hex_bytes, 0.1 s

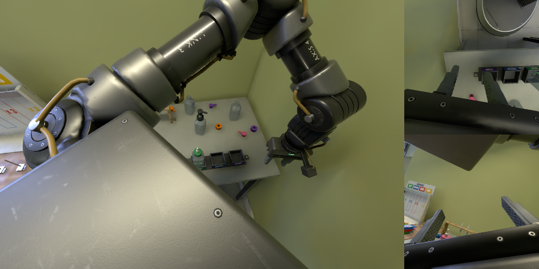R -54 445 123, -53 -50 68, 83 -47 29, 110. L 259 501 218, 0 100 0, -99 0 12, 48. Base. Head 43 56. Camera 708, 0 83 55, 100 0 0

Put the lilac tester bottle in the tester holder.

80080080080080080000075A89D7FA800800781499800800800800800
